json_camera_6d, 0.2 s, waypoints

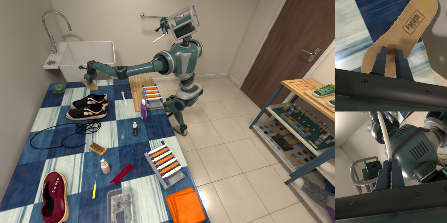R -27 -731 1433, 8 84 -53, 30 49 82, 5. L -694 -256 1363, -45 56 70, 30 -64 71, 18. Base. Camera 1594, 10 -72 -69
{"right": {"position": [-0.027, -0.731, 1.433], "rotation": [-0.952, 0.220, 0.213, 0.296, 0.488, 0.821], "gripper": 0.005}, "left": {"position": [-0.694, -0.256, 1.363], "rotation": [-0.840, -0.528, -0.124, 0.299, -0.641, 0.707], "gripper": 0.018}, "base": [0.000, 0.000, 0.000]}

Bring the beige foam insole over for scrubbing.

{"right": {"position": [-0.027, -0.731, 1.433], "rotation": [-0.952, 0.220, 0.213, 0.296, 0.489, 0.821], "gripper": 0.000}, "left": {"position": [-0.694, -0.253, 1.367], "rotation": [-0.840, -0.528, -0.123, 0.299, -0.641, 0.707], "gripper": 0.019}, "base": [0.000, 0.000, 0.000]}
